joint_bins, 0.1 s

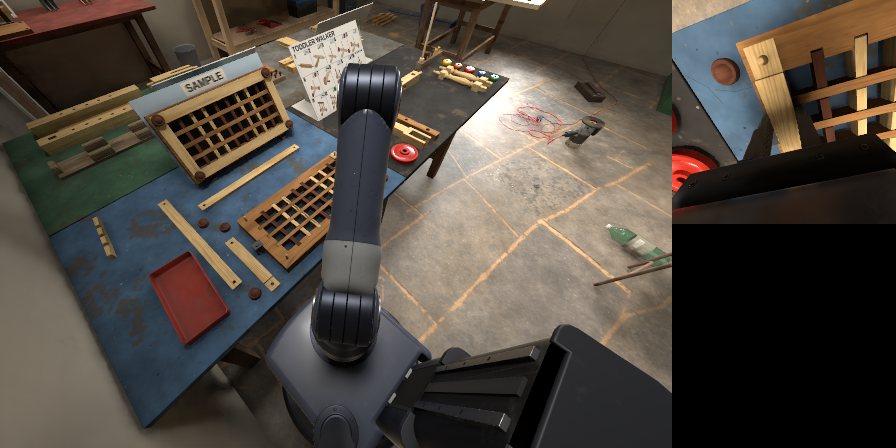R joints 54 52 66 0 62 -55, 387 -445 47, 0 0 -100, -2 100 0, 31. Torso joints 410. Base. Head -46 56. Camera -10 100 664, 39 -41 -83, -72 -69 0

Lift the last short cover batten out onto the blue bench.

128 127 128 128 129 128 42 128 128 128 128 128 128
